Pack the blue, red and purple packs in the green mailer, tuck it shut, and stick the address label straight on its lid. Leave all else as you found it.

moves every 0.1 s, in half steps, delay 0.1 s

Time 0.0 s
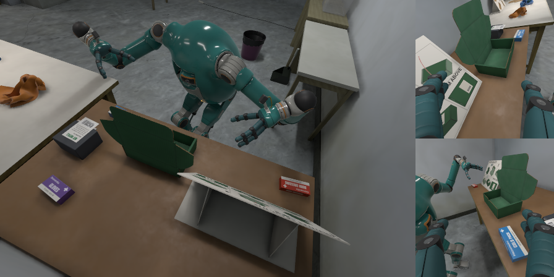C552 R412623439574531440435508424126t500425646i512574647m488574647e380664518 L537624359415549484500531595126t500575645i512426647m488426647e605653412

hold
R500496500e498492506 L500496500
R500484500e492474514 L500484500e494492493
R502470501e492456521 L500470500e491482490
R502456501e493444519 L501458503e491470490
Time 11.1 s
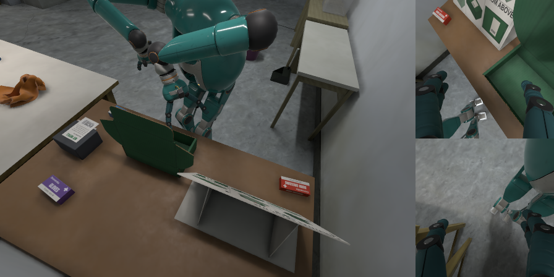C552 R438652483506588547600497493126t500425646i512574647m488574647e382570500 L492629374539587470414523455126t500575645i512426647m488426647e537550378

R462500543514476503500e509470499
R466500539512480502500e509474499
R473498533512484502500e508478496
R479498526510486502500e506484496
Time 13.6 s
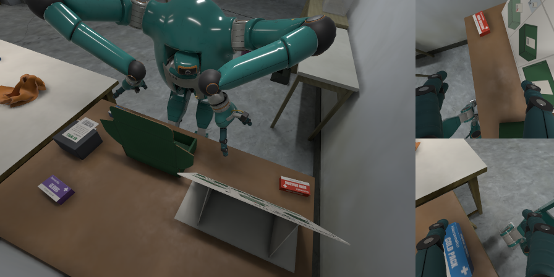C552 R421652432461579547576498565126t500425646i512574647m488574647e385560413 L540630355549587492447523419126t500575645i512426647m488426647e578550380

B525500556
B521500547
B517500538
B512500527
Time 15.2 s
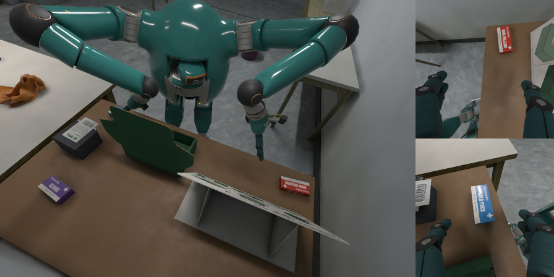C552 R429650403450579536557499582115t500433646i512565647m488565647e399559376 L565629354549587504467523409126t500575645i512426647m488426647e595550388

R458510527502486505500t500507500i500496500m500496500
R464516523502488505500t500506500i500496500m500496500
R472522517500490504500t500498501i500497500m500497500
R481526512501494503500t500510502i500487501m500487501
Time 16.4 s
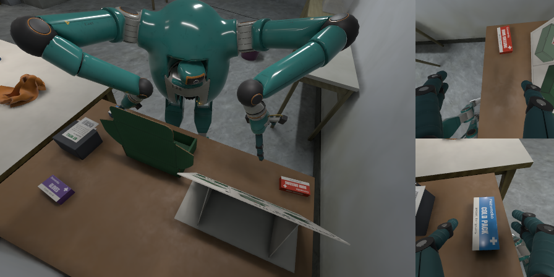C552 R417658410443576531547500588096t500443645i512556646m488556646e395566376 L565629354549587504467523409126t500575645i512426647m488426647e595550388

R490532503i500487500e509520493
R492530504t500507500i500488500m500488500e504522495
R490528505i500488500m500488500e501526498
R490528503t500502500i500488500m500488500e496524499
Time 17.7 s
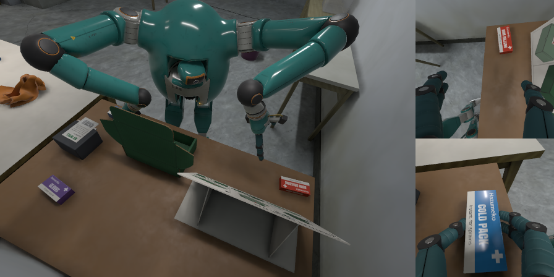C552 R413670412442575531547500588049t500464645i512530646m488531646e396575374 L565630354549587504467523409126t500575645i512426647m488426647e595550388

Rt500535488
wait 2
R503474497500494500500 L520498486494496500500t500492500i500509500m500509500
R507446492500488500500 L542498473487494501500t500488500i500512500m500512500
R513442488500480500500 L555512467485494501500t500489500i500511500m500511500
R518450487502474501500e546444492 L558530464485492499500t500491499i500511499m500511499
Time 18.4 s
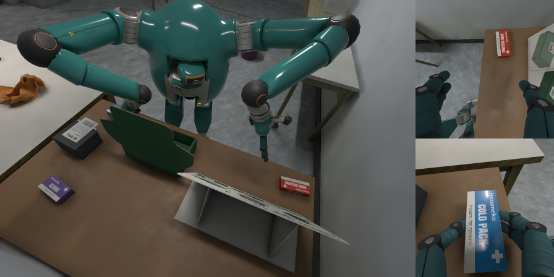C552 R414664411441576528543500590049t500464645i512530646m488531646e396571374 L569629351549587501469518407118t500569646i512433647m488433647e598550390

R521456484502474501500e613400489 L555538461488492498500t500493500i500504500m500504500
R520462480502476501500e676358504 L552538464490496498500t500494500i500504500m500504500
R521466478502476501500e706358537 L551536468493498497500t500498501i500502500m500502500
R524466475502474501500e679392559 L556540465493498497500t500492502i500512501m500512501
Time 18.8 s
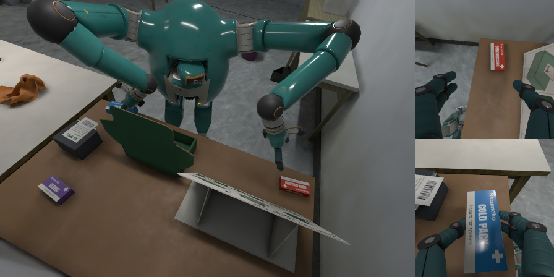C552 R418655407437575517525499597049t500464645i512530646m488531646e419549373 L581636343550587496474510404100t500559646i512442647m488442647e602555392

R529464468501470498500e615422563 L560546459489498496500t500499500i500503500m500503500
R532468465503466497500e551452545 L560556459489498496500t500498499i500501500m500501500
R536470462503462497500e499474521 L551554466488498498500t500493499i500506500m500506500
R538474463503462497500e469488503 L539550476489498500500t500501499i500498499m500498499
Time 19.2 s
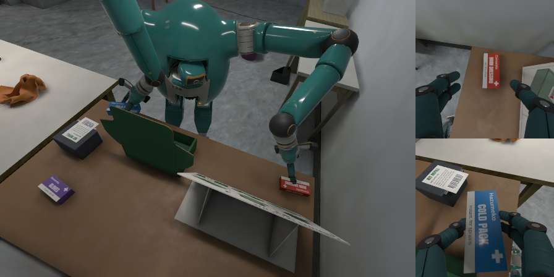C552 R424647400435576503501497600049t500464645i512530646m488531646e447531385 L595647335553585491476505403090t500555646i512448647m488448647e604560391

R537478465501464496500e460502493 L525544486494500500500t500501500
R536482462501464498500e462508488 L515532493i500496500m500496500
R535486464501462498500e471512487 L506514496i500498500m500498500
R537490465499462497500e488506493
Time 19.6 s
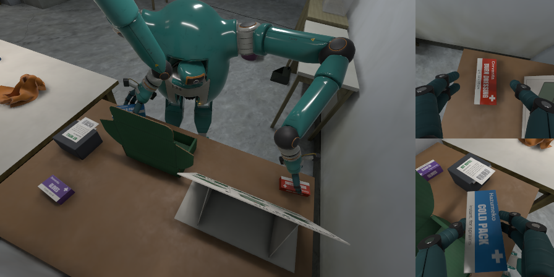C552 R433642392438577486473496596049t500464645i512530646m488531646e439530385 L601656331553584487477500403091t500555646i512447646m488447646e604565389

R537492465499464497500e491506495
R536496467499464497500e489512489
R534498466499462497500
R534500466499462497500 L500500500
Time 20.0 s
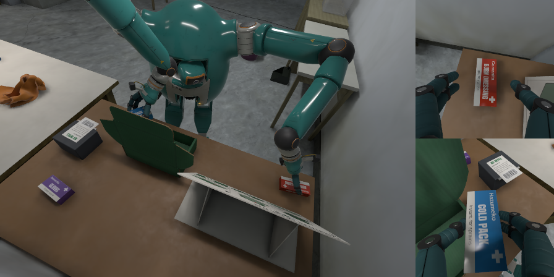C552 R441641384446578469447497585049t500464645i512530646m488531646e436532383 L601657331553584487477500403092t500555646i512446647m488446647e604565389

R534502468498464499500
R533500470496464499500
R530500471496464499500
R525502473497468501500e516492508
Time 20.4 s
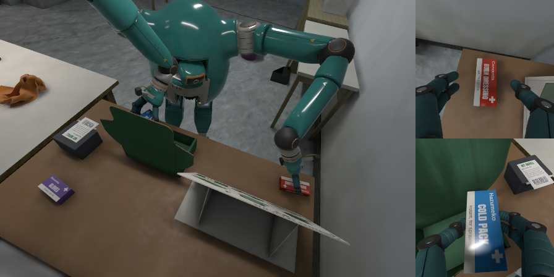C552 R449641376458578454425499566049t500464645i512530646m488531646e438532383 L601657331553584487477500403092t500555646i512446647m488446647e604565389

R522502476497470501500e528484517
R520502480496474500500e538480523
R517504483496478500500e548480527
R511512487497482501500e548488520
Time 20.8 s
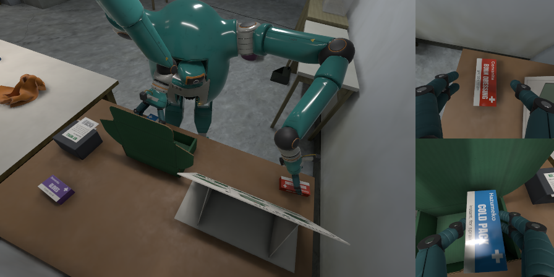C552 R454641370469576443412500547049t500464645i512530646m488531646e443530386 L601657331553584487477500403092t500555646i512446647m488446647e604565389

R507518492500486500500
R503520497500490500500
R501512498
hold
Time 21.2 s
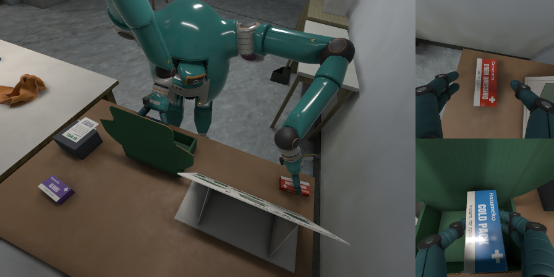C552 R456645368476576439407500537049t500464645i512530646m488531646e450530387 L601657331553584487477500403092t500555646i512446647m488446647e604565389

hold
hold
R499524502500502500500e492536471 L503512499t500491500i500508500m500508500
R499550504500504500500e490570447 L508524496t500487500i500512500m500512500
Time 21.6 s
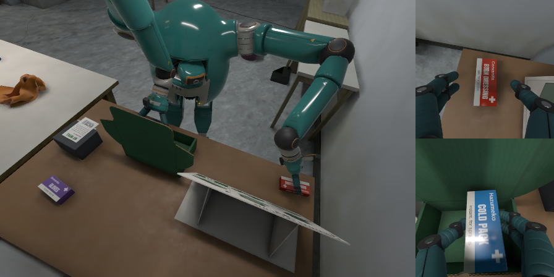C552 R456645368476576439407500537049t500464645i512530646m488531646e450531387 L601657331553584487477500403092t500555646i512446647m488446647e604565389

R499566504500504500500 L508528495i500512500m500512500
R501570503 L508524495i500512500m500512500
R501568503 L509528499t500497500i500512500m500512500
R500556500 L507526498t500497500i500512500m500512500
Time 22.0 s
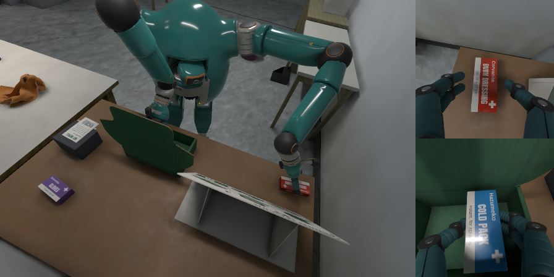C552 R456659368474576440408500539049t500464645i512530646m488531646e452547377 L603662330553584488477500403068t500543646i512458647m488458647e604568388

R500542500 L507524498t500495500i500512500m500512500
R500528500 L505522498t500489500i500505500m500505500
R500514500 L504514500t500488500i500505500m500505500
Lt500495500i500501500m500501500
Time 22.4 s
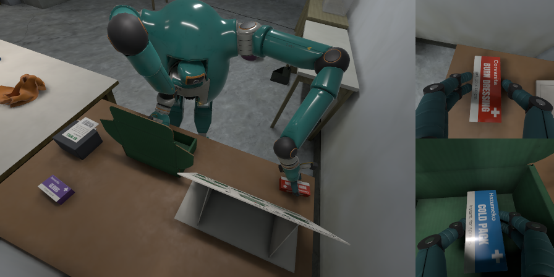C552 R456669368474575440408500539049t500464645i512530646m488531646e455558373 L605668330553584487477500403050t500538646i512471647m488471647e603571386

R499500502 Lt500489497i500511497m500513497
Lt500476492i500522493m500523493
Lt500466486i500528490m500530489
Li500524492
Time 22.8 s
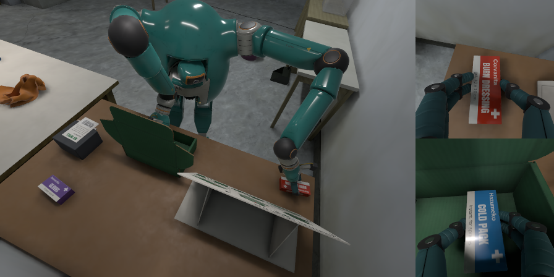C552 R456669368474575440408500539049t500464645i512530646m488530646e455559373 L605668330553584487477500403045t500535646i512474646m488471647e603572386

Lt500465487i500525492m500531489
Lt500466487
Li500526491m500532488
hold
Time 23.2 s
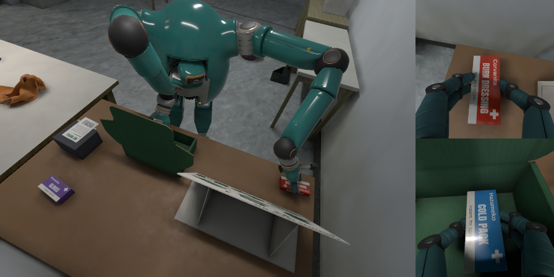C552 R456669369474576440408500539051t500463645i512530647m488531647e455559373 L605668330553584488477500403042t500533645i512475646m488472647e603572386

Rt500527492i500476493m500478494
Rt500509499i500492499m500492499
Rt500499500i500501500m500501500
Rt500498500i500502500m500502500
R501500498t500498500i500503500m500503500
Rt500497500i500504500m500504500
Rt500488500i500515500m500516500
Rt500480500i500522500m500527499
Rt500485500m500529498
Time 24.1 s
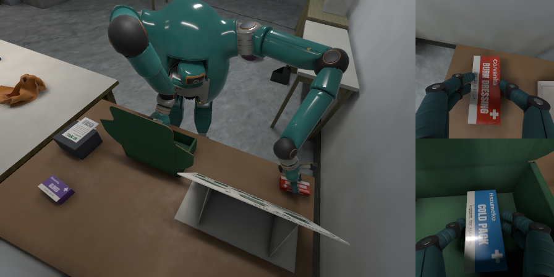C552 R456669368474576440408500539068t500455645i512540647m488540647e455559373 L605668330553584488477500403042t500533645i512475646m488472647e603572386

Rt500492500
Rm500505500
Rm500498500
Rm500496501
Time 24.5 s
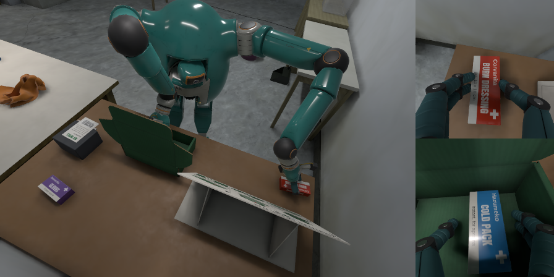C552 R456669368474576440408500539097t500443646i512555647m488561646e455559373 L605668330553584488477500403042t500533645i512475646m488472647e603572386

Rm500495501
hold
hold
R500494500
R500472500 L500502500
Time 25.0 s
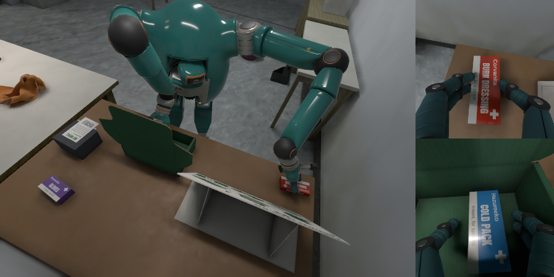C552 R456669368474576440408500539095t500443646i512555647m488556647e455559373 L605668330553584488477500403042t500533645i512475646m488472647e603572386

R500446500
R500428500500504500500
R499424502503508499500
R498442506503520499500
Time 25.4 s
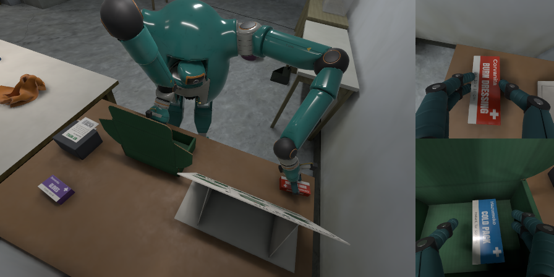C552 R456659368474576440408500540095t500443646i512555647m488556647e452547377 L605668330553584488477500403042t500533645i512475646m488472647e603572386

R496462505504530500500
R494474504505536498500
R493476506505538498500 L498496499
R493474508507536498500 L489474500500504500500
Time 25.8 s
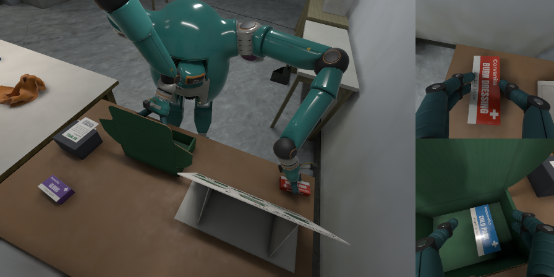C552 R455648370464578449418500557095t500443646i512555647m488556647e447536382 L605668330553584488477500403042t500533645i512475646m488472647e603572386

R493474508507536498500 L476450502500510500500
R490474509505536498500e466492500 L448442506505520498500e496460505
R488474508504536500500e450504490 L424450510508530495500e482464496
R486472510507536498500e452504492 L407464510508536496500t500469488m500533487e478474485
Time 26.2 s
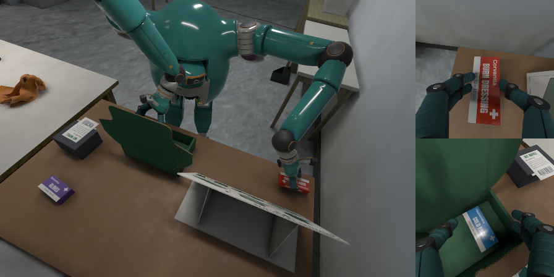C552 R453643372453581464437498578095t500443646i512555647m488556647e441533383 L599659330553583484469502405040t500532645i512478646m488471647e603566388

R486472510507536498500 L400476511508536496500t500478493i500502500m500533489e471480481
R487468512507536498500 L396482514508536496500t500484496i500494504m500530491e463486473
R484468515507536498500 L397486517507536498500t500489497i500490505m500526492e459490472
R481464516507536498500 L397484519506536500500t500492498i500490504m500524493e462484477
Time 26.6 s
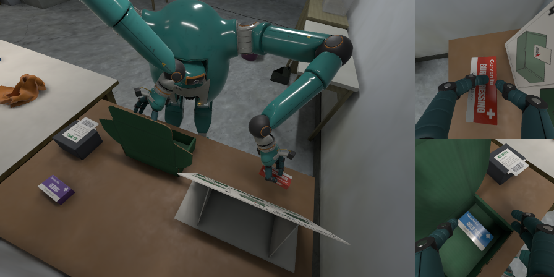C552 R450636375446583483461494592095t500443646i512555647m488556647e432532383 L577653333550583475444509418029t500528644i512497639m488467647e597562384

R479462516507536498500 L397484523506536500500t500493499i500492503m500521495e460488476
R477458517509536499500e440500507 L398480526506536500500m500524494e457484477
R471458519511536498500e430508506 L401486531506536500500t500484496i500501500m500526492e457486477
R465448514510536497500 L400478527503538503500t500480494i500505498m500527491e457480484
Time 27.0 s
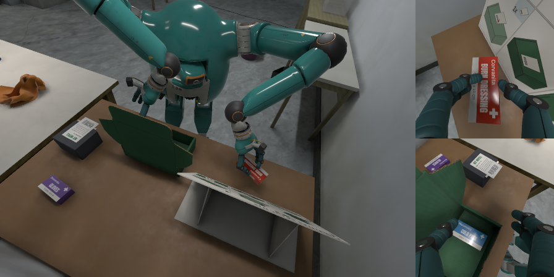C552 R445628379446584503488488599095t500443646i512555647m488556647e420530385 L554650338542584466423513437037t500532645i512487643m488470647e587559378

R456446515511536498500e420502525 L404484534503538503500t500477493i500507497m500528491e457486484
R443440504511532498500e405512531 L407482536502536505500t500478494i500505498e456486486
R428438488511528498500 L408482534502536505500t500480495i500502500m500525493
R422458464513522499500 L408486534502536505500t500482495i500499501m500524493
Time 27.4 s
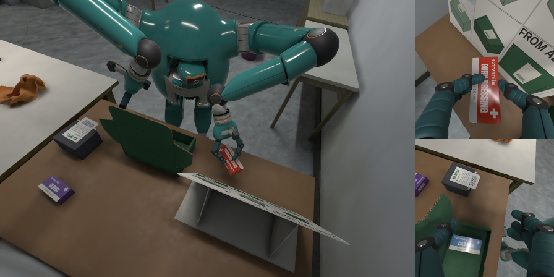C552 R435615382452584524514480597095t500443646i512555647m488556647e402530392 L532645344528586457408511462033t500531645i512493641m488470647e577555375

R423480439511514500500 L410486530500536504500t500484496i500497502m500523494
R428504424508506501500e478526492 L413492527500536506500t500487497i500496502m500522494e452494486
R437520417506500500500e494526481 L414494525500538506500t500489498i500495502m500520495e452494491
R444534415504496501500e507532471 L414496525497538507500t500490498i500495501m500519495e453498493
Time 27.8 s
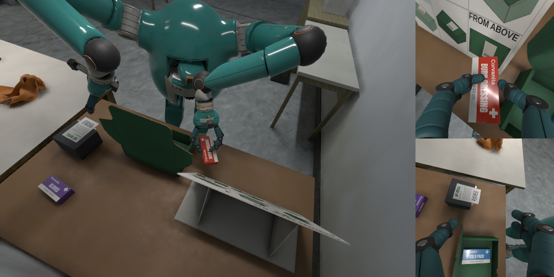C552 R418610371457582537525472593095t500443646i512555647m488556647e390535395 L511642351513587452401508489034t500531645i512491643m488469647e567553372

R446544416501494503500e511536466 L416498524497536507500t500491498i500496501
R450550417499492504500e514540463 L419500521497534507500t500490498m500521495
R456556417494492504500e518538464 L425502517497532507500t500487497i500501500m500523494
R460560419492492505500e523540462 L439506515498528506500t500483496i500504499m500525493
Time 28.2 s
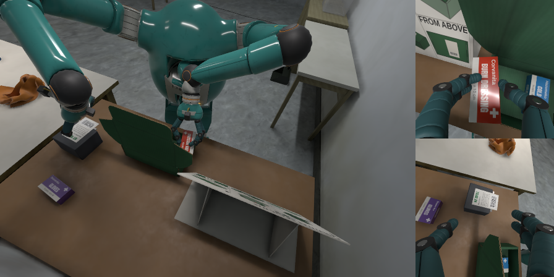C552 R406618353455581538523470592095t500443646i512555647m488556647e391544388 L491642356494586449401504516037t500532646i512486644m488470647e556553370

R462562419491496507500e526544460 L451508511498524506500t500482495i500505498m500525492
R464566420486502508500 L460512509498518506500i500503499
R464568420484508509500 L469516508499512504500t500484496m500521494
R467566423480514507500 L482508504t500485496i500499500
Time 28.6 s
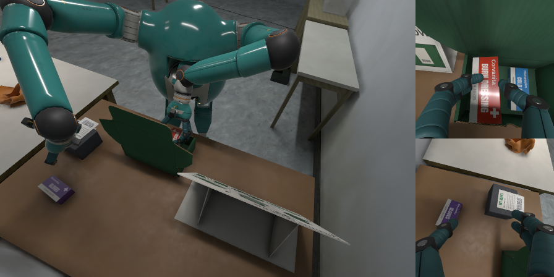C552 R396632336452581533524476594095t500443646i512555647m488556647e397554379 L480644359482584449406500534035t500532645i512490643m488470647e551557368

R468568430480518507500 L495504502500502500500t500486497i500498501
R474560443480522507500 L502500501t500487497m500520495
R480552456480522507500 Li500498501m500520494
R486542469483520504500
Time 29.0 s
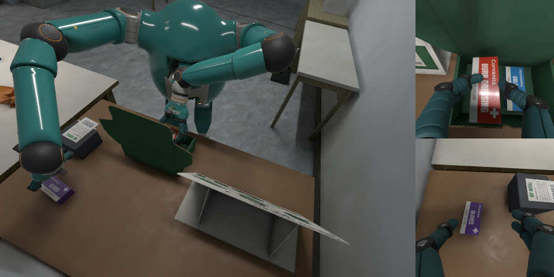C552 R389645321452582530539490592095t500443646i512555647m488556647e403569372 L477645360480584449407500537036t500532646i512489643m488470647e549558368

R489534479489516502500 Lm500522494
R489536485493510502500
R487536489495506502500
R494524493
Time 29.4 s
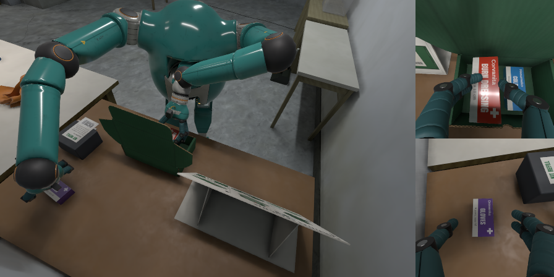C552 R385654316453584529551499586095t500443646i512555647m488556647e406578369 L477645360480584449407500537036t500532646i512488644m488470647e549558368

R499508497 L500500500
hold
hold
R495514502t500503500i500496500m500497500 L494522500500504500500
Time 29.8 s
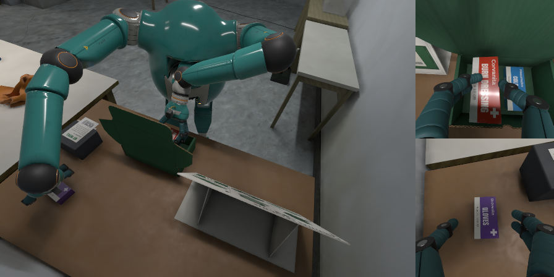C552 R384657315453584528552500586095t500443646i512555647m488556647e407581369 L477645360480584449407500537036t500532646i512488644m488470647e549558368

R491528507t500511500i500488500m500489500 L487544501500508500500
R490534509500502500500 L489560500500506500500e483544489
R489530507t500509500i500488500m500489500 L496566500e485548490
R492530505t500505500i500488500m500489500 L499560502e488548491
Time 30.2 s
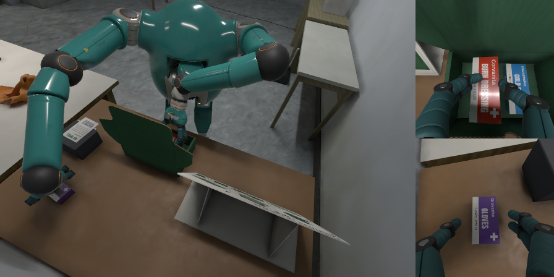C552 R383661317453584528552500585079t500451646i512547647m488548647e406584369 L475654360478584450408500540036t500532646i512488644m488470647e547564366

R493532506t500504500i500488500m500489500 L501552503e492544493
R492526504t500505500i500488500m500488500 L500536500e495528496
R492524504t500507500i500495500m500488500 L500526500
R496516505t500511500i500501500m500494500 L500512500
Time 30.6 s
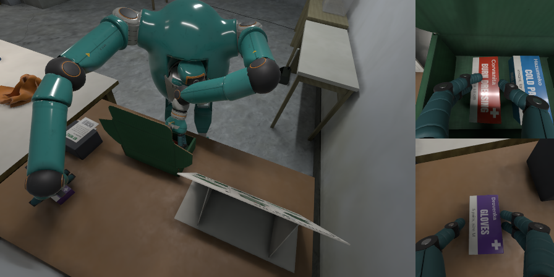C552 R381668318453584528552500585061t500457646i512534647m488536647e406588369 L475665360478584450409500540036t500532646i512488644m488470647e544574364

Rt500512500m500494500
Rt500505499i500494499m500495499 Lt500485497i500501500m500523494
Rt500517495i500482496m500482495 Li500501499m500523493
Rt500529490i500473492m500472491 L500504500t500484496
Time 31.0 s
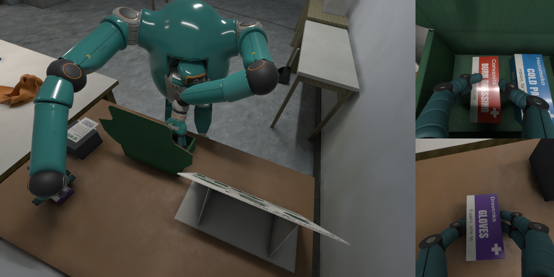C552 R380670318453584528552500585052t500464646i512533647m488532647e406589370 L475666360478584450409500540036t500533646i512488644m488471647e544574364

Rt500534488i500473492m500470490
Rt500536487i500473491m500470489
Lt500482496i500501500m500524493
hold
Li500502500
R500494500 Lt500486497i500501500m500519495
R503470503501498498500 Lt500495499i500499500m500507499
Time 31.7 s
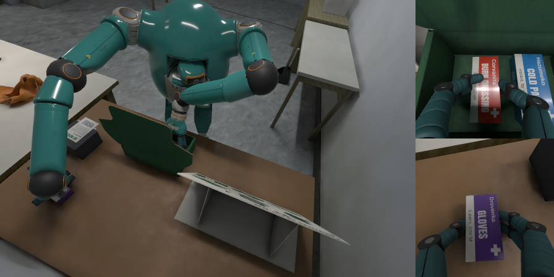C552 R381670319453584528552500585047t500465645i512529646m488529646e406589370 L475666360478584450409500541035t500533646i512490643m488471646e544575364

R507440511504496495500 Lt500501500i500498500m500499500
R514418525507490492500 Lt500502500i500497500m500498500
R522408538510484491500 Lt500503500i500496500m500497500
R527406548510480491500e454406536 Lt500504500i500495501m500496500
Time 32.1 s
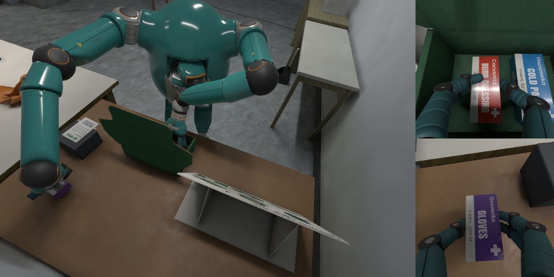C552 R382659321455585529549496587047t500465645i512529646m488529646e400578372 L475666360478584450409500540039t500535646i512489643m488469647e544575364

R531410554510478491500e462412539 L500494500t500512500i500476503m500489500
R534412558509476493500 L500474500t500516500i500469504m500485500
R535416560511474493500 L500450500t500510500i500472503
R538416563509472493500 L503428499t500503500i500483501m500493500e515438510
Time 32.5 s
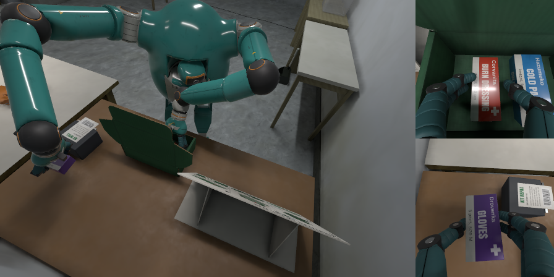C552 R389638332455586526532488594047t500465645i512529646m488529646e390558381 L475664360478584450409500540062t500545646i512471646m488460647e545573364

R540422564508472495500 L510422497500502500500i500492500e525430514
R544424566508470495500 L535430487500506500500e558436517
R547428567508468495500 L565448475503508499500e588450522
R553430569508466496500 L583462467503508499500e605460529
